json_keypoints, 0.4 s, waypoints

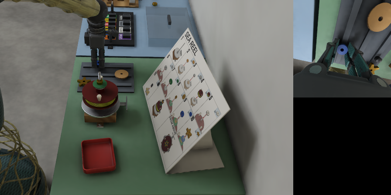R 494 323 37, 0 0 -100, 29 -96 0, 28. Camera 926 -758 881, -15 73 -67, 97 25 6
{"arm": {"points": [494.1, 322.9, 157.4, 486.5, 345.6, 37.4, 500.6, 299.7, 37.4]}}

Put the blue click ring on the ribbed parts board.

{"arm": {"points": [494.2, 322.1, 150.8, 484.6, 351.4, 30.7, 502.8, 292.0, 30.8]}}
